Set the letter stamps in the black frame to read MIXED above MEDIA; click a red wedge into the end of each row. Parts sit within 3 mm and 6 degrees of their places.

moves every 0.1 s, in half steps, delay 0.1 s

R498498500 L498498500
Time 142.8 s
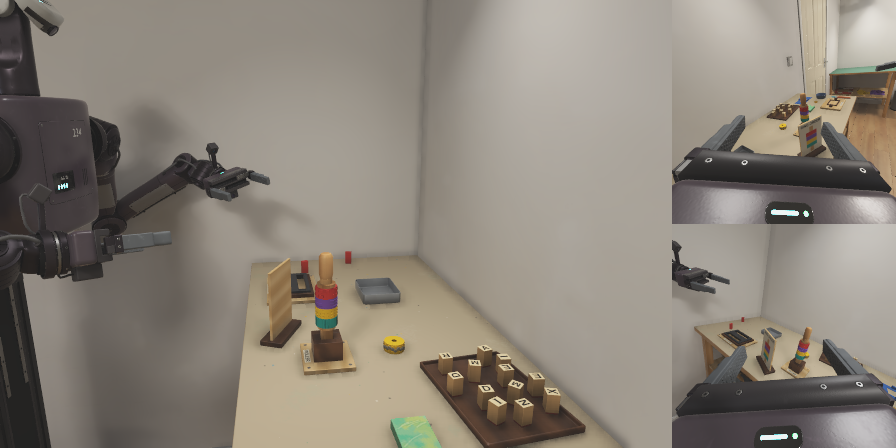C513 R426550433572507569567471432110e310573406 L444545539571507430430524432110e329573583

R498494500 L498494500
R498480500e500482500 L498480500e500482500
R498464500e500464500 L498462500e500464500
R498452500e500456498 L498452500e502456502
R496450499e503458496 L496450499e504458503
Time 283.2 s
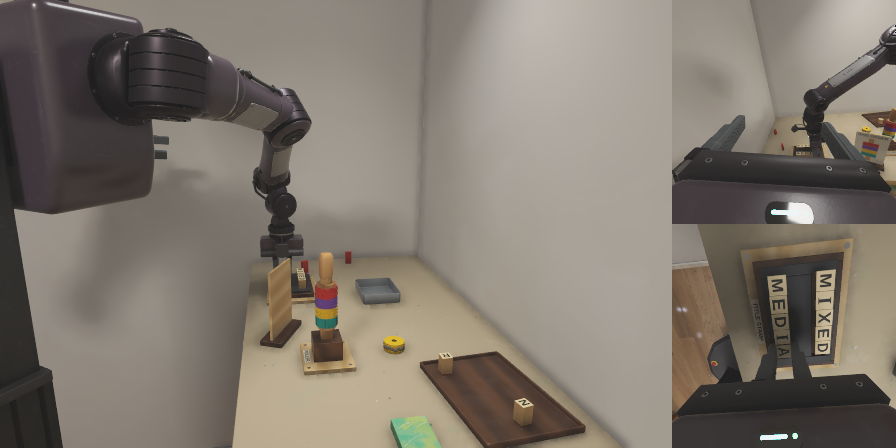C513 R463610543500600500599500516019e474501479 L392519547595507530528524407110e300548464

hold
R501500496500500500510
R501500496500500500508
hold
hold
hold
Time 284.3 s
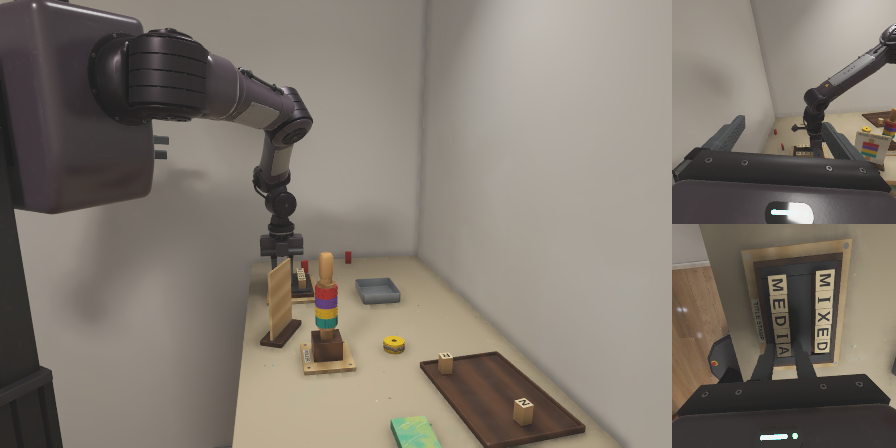C513 R463608543500600500599500516027e475499479 L392519547595507530528524407110e300548464

R503422480518500503500
R502414472531500507500e614464426
R505410468539502508500e617484404
R507402465546502507500e605484390
R504394460549500507500
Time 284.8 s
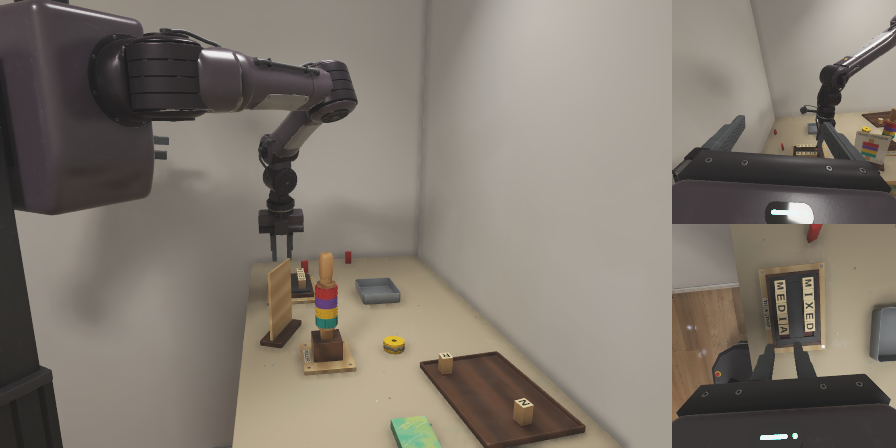C513 R464588538497597522599500515027e499489463 L392519547595507530528524407110e300548464

R503390454551500509500
R503388454551502509500
R502398456547502509500
R504410460542500506500
R502434472528500504500
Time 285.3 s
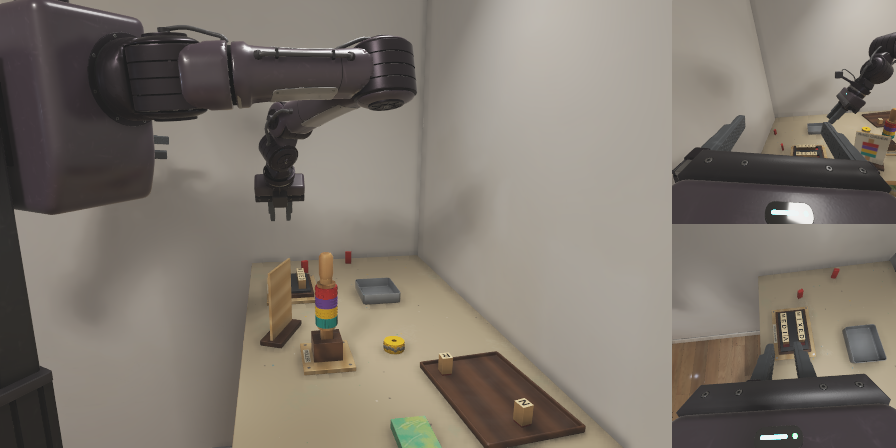C513 R465558527491576564599500513027e519485426 L392519547595507530528524407110e300548464

R500460484512500502500
R499482494504498501500
hold
hold
R499500496
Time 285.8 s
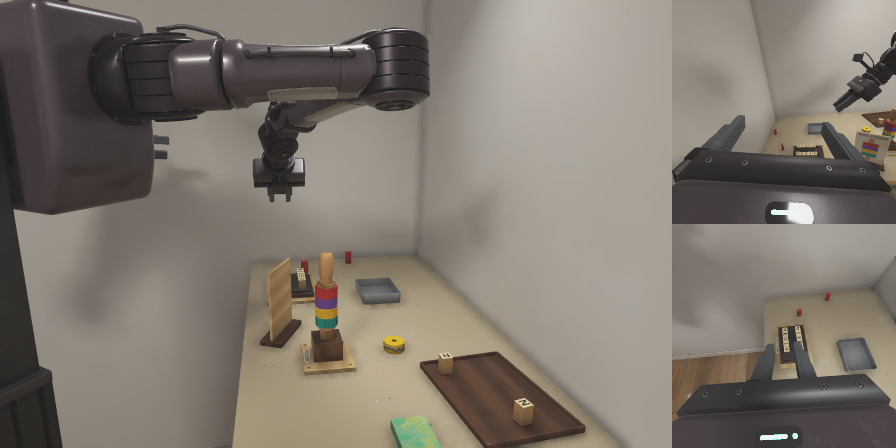C513 R466548523490567574599500514027e520485413 L392519547595507530528524407110e300548464

hold
hold
hold
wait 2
R498500498 B500500499
B500501494
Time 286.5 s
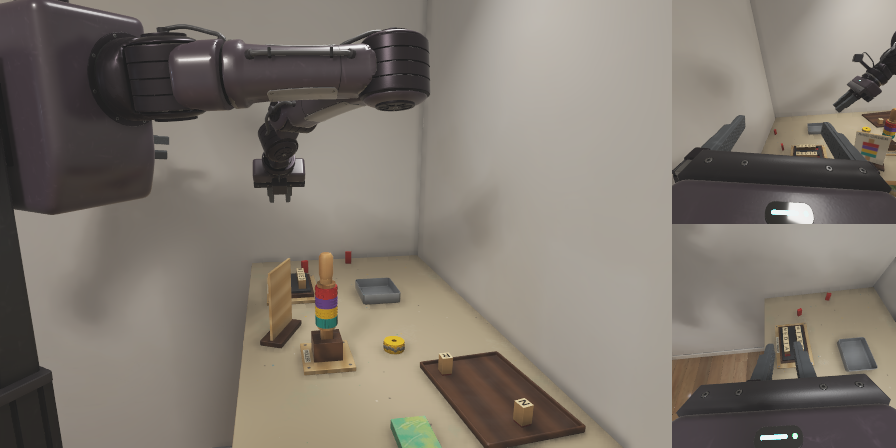C513 R466548522490567574599500514027e520485413 L392519547595507530528524407110e300548464

B501503487
B501505479
B501507472
B502509464
B503510458
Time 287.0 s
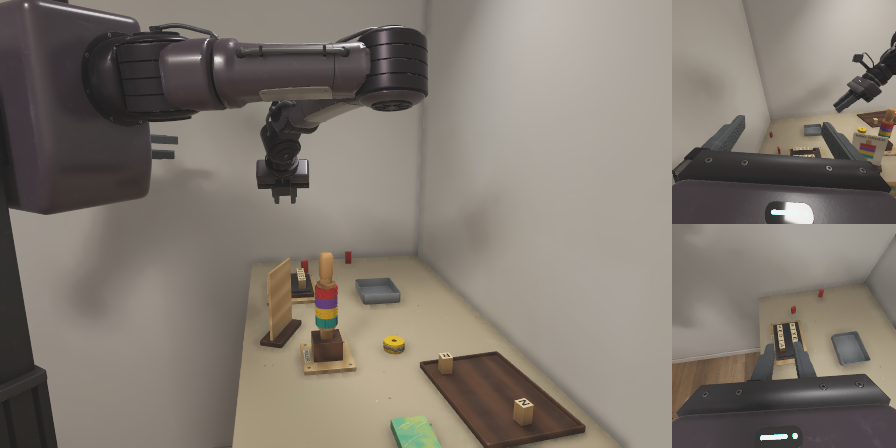C513 R470548519494567574600500508027e518485407 L398519548597507525522524405110e301548471

B503511451
B503513445
B503514440
B503515435
B504516431
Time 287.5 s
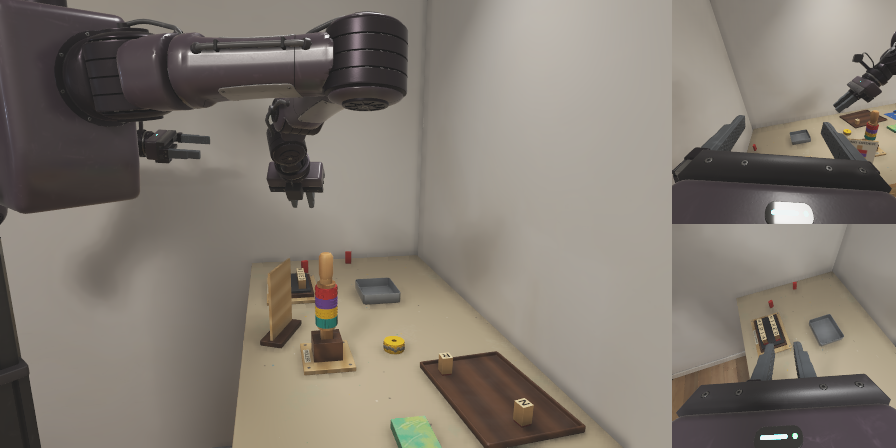C513 R483548505509567574599500488027e508485386 L418519548600507505503524403110e308548491

B505517427
B505517424
B505518421
B505519419
B505519419
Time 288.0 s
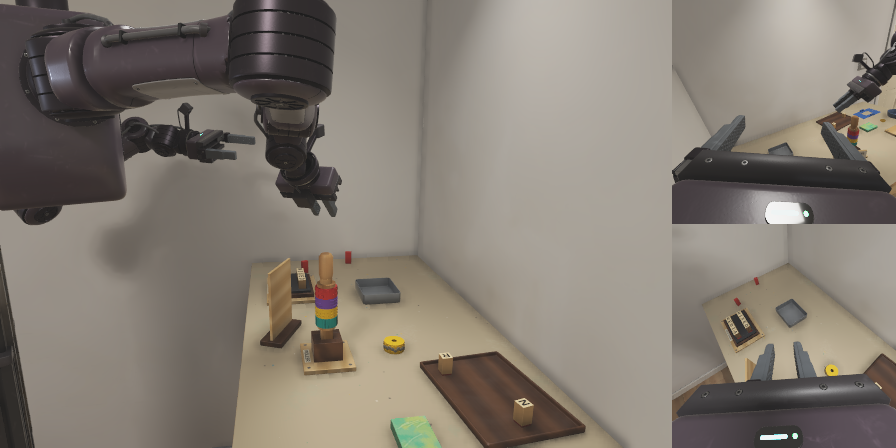C513 R496548482529567568592500460027e486485360 L446519541597507477476524406110e324548518

B505518418
B505518419
B505518420
B505518422
B504518424
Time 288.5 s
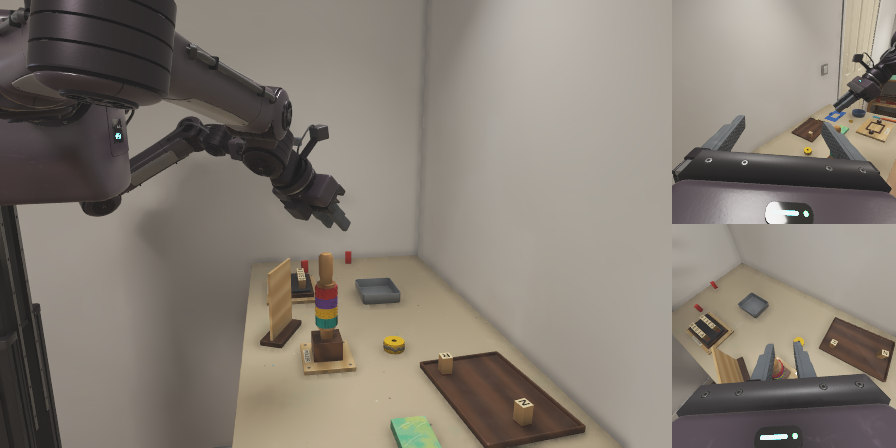C513 R502548453549567556575500434027e455485340 L472519525585507448448524418110e350548540

B504517428
B504516432
B504514437
B503513442
B503512447
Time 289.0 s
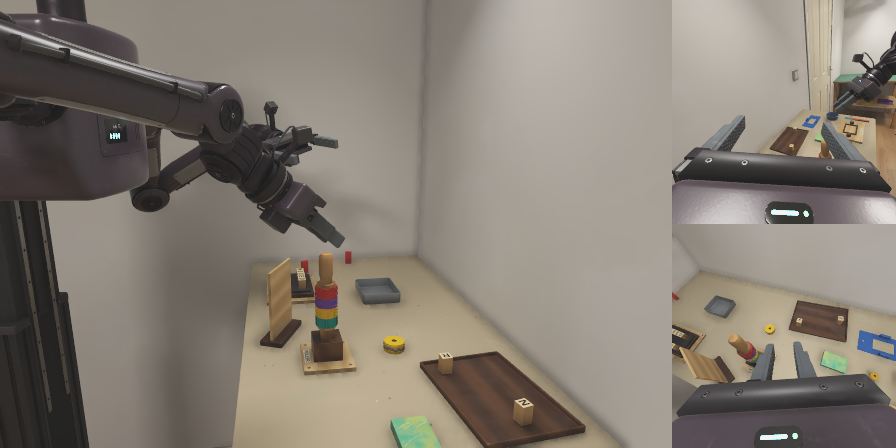C513 R499548427562567540555500416027e424485332 L491519505568507427428524435110e377548553

B503511453
B502509460
B501508467
B501506475
B501504482
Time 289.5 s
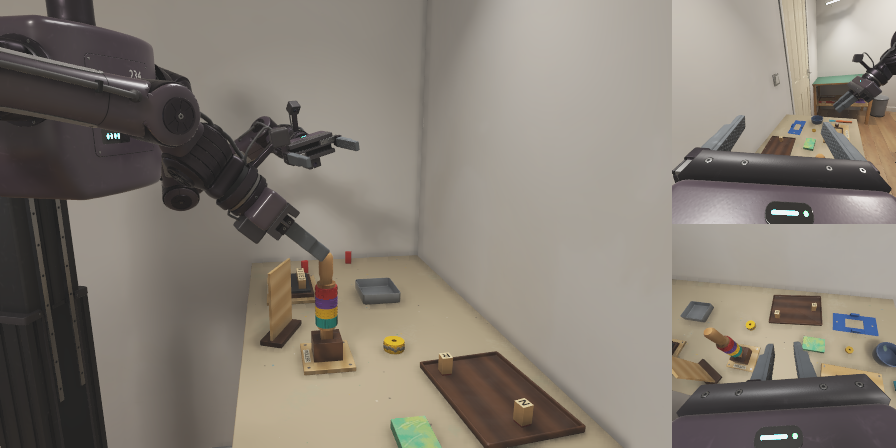C513 R495548412568567529539500408027e404485331 L499519489554507416418524448110e395548556

B501502489
hold
hold
hold
hold
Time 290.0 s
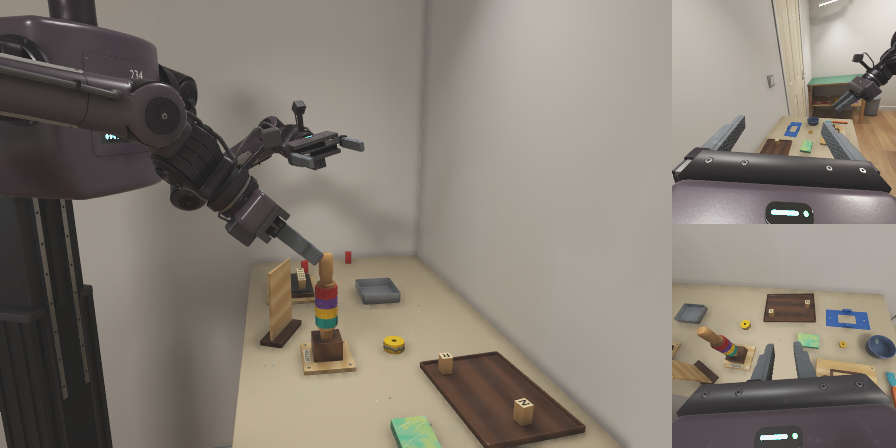C513 R493548408569567527536500407027e400485331 L501519486551507414416524452110e399548557

L502504512500500500496
L508512527502496500485
L519526551503486505500
L528536575507474507473
L530542585508460511500
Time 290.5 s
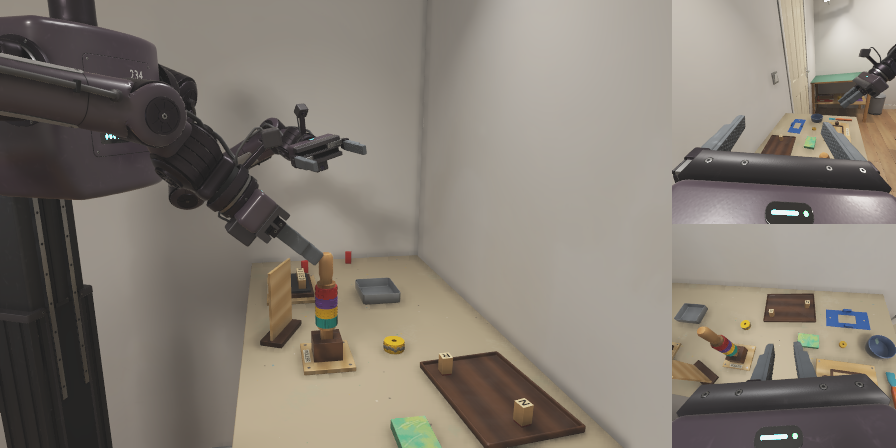C513 R493548409569567527536500407027e400485331 L503522492555509417418523448109e397547557

L529544589510450516477
L527542591512444518500
L523540590509444520488e472508474
L521540592507444521500e481510475
L519540594505444521489e491508480
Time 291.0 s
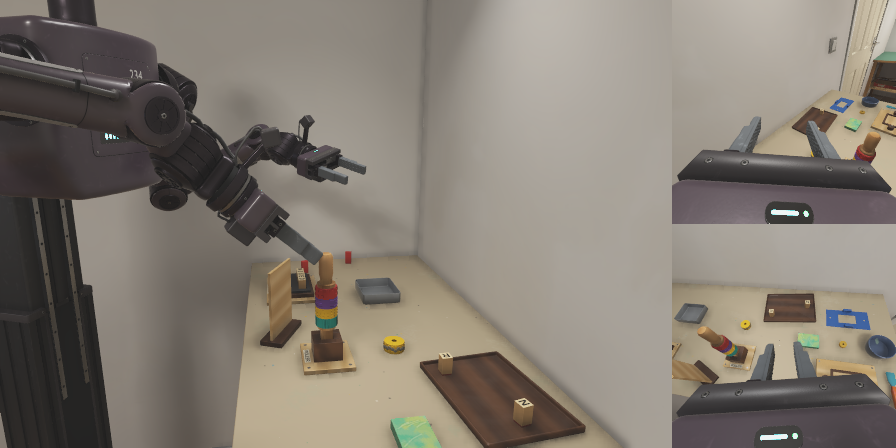C513 R493548409570567527536500407027e400485331 L512534517583526451446519418059e386547552

L514538595503444521500e498508486
L510538596501444520488e506510489
L506536596499444520500e516510490
L504536598495444521493e523510493
L500536597493446521500e531510496
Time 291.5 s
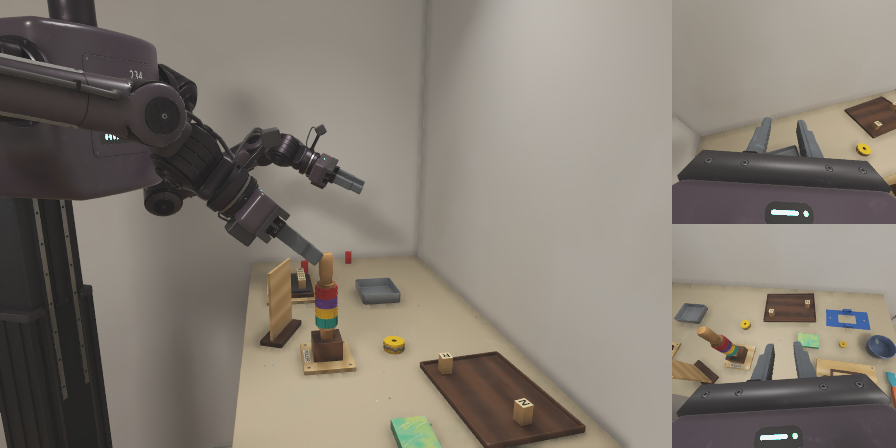C513 R493548409569567527536500407027e400485331 L516545543590545499492515401036e385550548

L498536597493446519500e536510501
L496538598491444519500e538508505
L492538596489444519500e543504510
L488540595488444516500e544500515
L486542595486444514500
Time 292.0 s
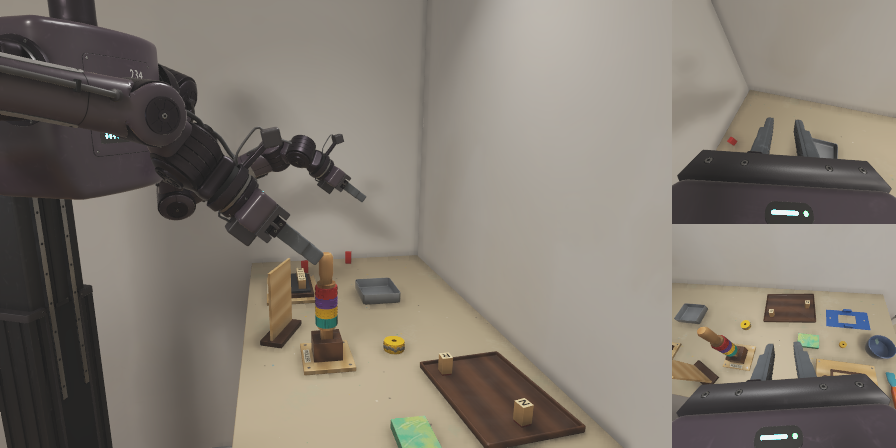C513 R493548409570567527536500407027e400485331 L516556570569562537540509409029e395552548

L484544593484444514500
L483546590482444512500
L481552586482446510500
L482556584483446508500
L481562578481446505500
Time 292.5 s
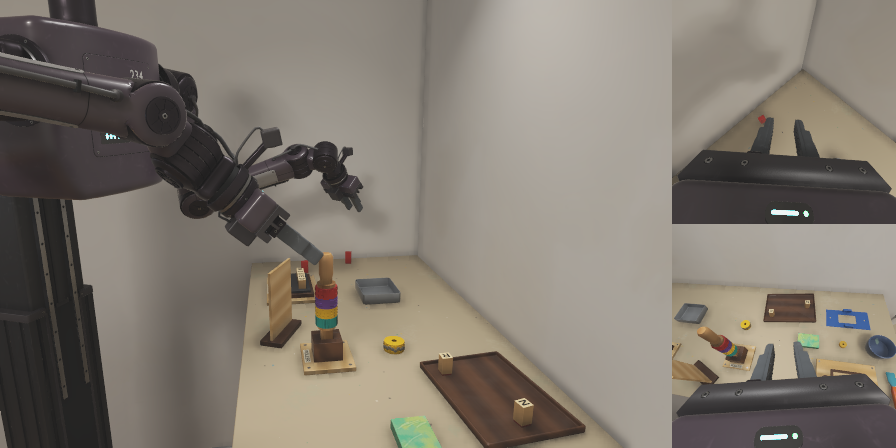C513 R493548409569567527536500407027e400485331 L512570596535576554581504441029e407552552

L480570570479446503500
L484580556482452501500
L486586542486460500500
L490574525492476499500
L495558509496490499500
